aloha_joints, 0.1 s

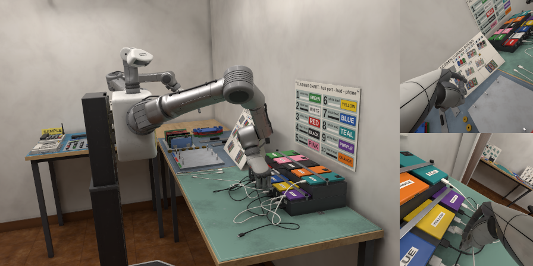R joints 102 62 -125 109 -102 72 -19, 531 -335 68, 13 12 -98, -2 -99 -13, 0, tips 19 45 123, 19 59 124, 7 48 69, -11 47 60. L joints 103 130 -98 131 -79 54 -173, 378 407 283, 0 0 -100, -97 23 0, 0, tips 27 -86 102, 31 -119 131, 6 -43 70, -10 -41 63. Torso joints 710. Base. Camera -5 -1508 633, 22 95 -24, 97 -24 -5
[1.798, 2.275, -1.706, 2.289, -1.384, 0.943, -3.014, 0.00, 0.027, -0.086, 0.102, 0.031, -0.119, 0.131, 0.006, -0.043, 0.070, -0.010, -0.041, 0.063, 1.779, 1.087, -2.174, 1.899, -1.773, 1.251, -0.338, 0.00, 0.019, 0.045, 0.123, 0.019, 0.059, 0.124, 0.007, 0.048, 0.069, -0.011, 0.047, 0.060, 0.710, 0.000, 0.000, 0.000]

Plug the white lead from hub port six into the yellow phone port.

[1.798, 2.275, -1.706, 2.289, -1.384, 0.943, -3.014, 0.00, 0.027, -0.085, 0.103, 0.031, -0.119, 0.131, 0.006, -0.043, 0.069, -0.010, -0.041, 0.063, 1.778, 1.038, -2.177, 1.845, -1.722, 1.307, -0.380, 0.00, 0.020, 0.054, 0.119, 0.021, 0.051, 0.120, 0.007, 0.048, 0.069, -0.011, 0.047, 0.060, 0.710, 0.000, 0.000, 0.000]
